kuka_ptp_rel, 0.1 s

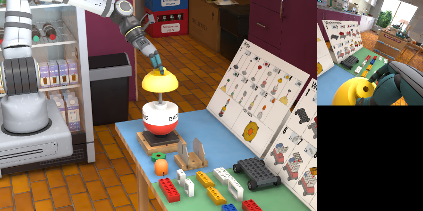R joints 93 -28 96 113 -17 49 118, 481 -18 268, 41 -2 -91, -4 -100 1, 23, tips 13 13 104, 12 59 105, 6 38 53. Torso joints 517. Base. Camera -53 -1454 805, 32 86 -40, 94 -35 -1

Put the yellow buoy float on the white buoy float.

PTP_REL {A1 0.73, A2 -0.72, A3 0.89, A4 0.69, A5 0.44, A6 -1.13, A7 0.39}
GRIP(7.7)
